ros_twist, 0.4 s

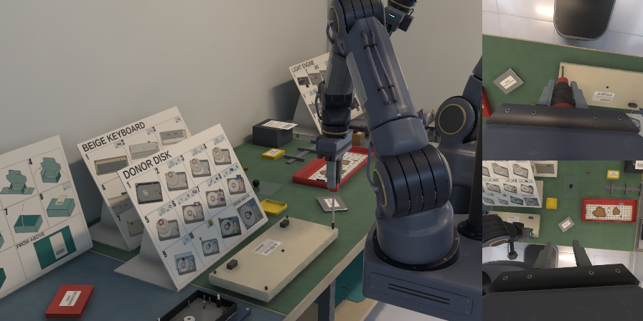R 326 -327 463, 39 5 -92, 15 -99 1, 38. L 351 -131 167, 0 0 -100, -3 100 0, 29. Base. Camera -235 1229 754, 50 -80 -34, -85 -53 -2

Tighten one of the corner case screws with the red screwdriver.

right_twist: {linear: {x: 0.001, y: 0.001, z: 0.000}, angular: {x: 0.00, y: 0.00, z: 0.00}}
right_gripper: {position: 0.038}
left_twist: {linear: {x: 0.000, y: 0.000, z: 0.000}, angular: {x: -0.01, y: 0.00, z: -0.87}}
left_gripper: {position: 0.000}
cmd_vel: {linear: {x: 0.000, y: 0.000}, angular: {z: 0.000}}
